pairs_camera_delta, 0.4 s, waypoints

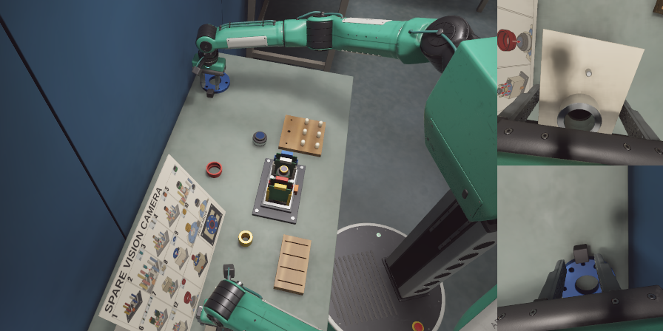R -143 -301 1463, -4 56 83, -98 -19 8, 42. L -53 393 964, -4 56 83, 98 19 -8, 110. Base. Camera 1115, 3 -55 -83

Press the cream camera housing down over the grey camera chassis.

R: position x=+0 y=+0 z=+0 | L: position x=+0 y=+3 z=+3 rotation rx=-0.1 ry=+0.0 rz=+0.0 grip=-40 | base forward=+0 left=+0 turn_left=+0.0
